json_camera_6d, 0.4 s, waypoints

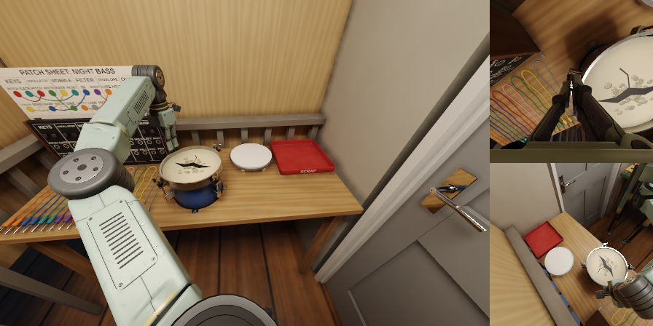R -298 -75 661, 0 78 63, 88 30 -36, 3. Head -16 39. Camera 533, 0 -78 -63
{"arm": {"position": [-0.298, -0.075, 0.661], "rotation": [0.467, -0.556, 0.688, 0.884, 0.295, -0.361], "gripper": 0.003}, "head": [-0.280, 0.680]}

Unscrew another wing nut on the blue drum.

{"arm": {"position": [-0.298, -0.075, 0.661], "rotation": [0.263, -0.607, 0.750, 0.965, 0.167, -0.204], "gripper": 0.021}, "head": [-0.279, 0.680]}
